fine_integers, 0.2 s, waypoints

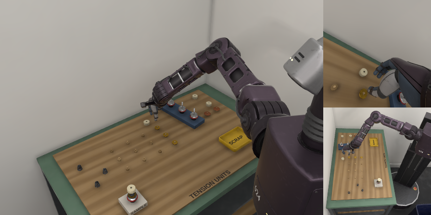R 303 -639 72, 0 -1 -100, 18 -98 1, 30, tips 13 18 104, 20 61 105, 5 61 105, -9 34 55, -18 33 50. Base. Camera 377 370 837, -8 -81 -58, -99 12 -2
30304,-63938,7188,31235,2805,-8,3031,1289,1824,10429,1980,6105,10507,512,6123,10502,-857,3404,5505,-1790,3287,5004,0,0,0

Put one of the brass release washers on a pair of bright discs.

29494,-62184,5510,31351,1914,9,3186,1299,1747,10425,2003,6058,10508,489,6079,10504,-860,3410,5511,-1788,3304,4999,-13,-8,-2
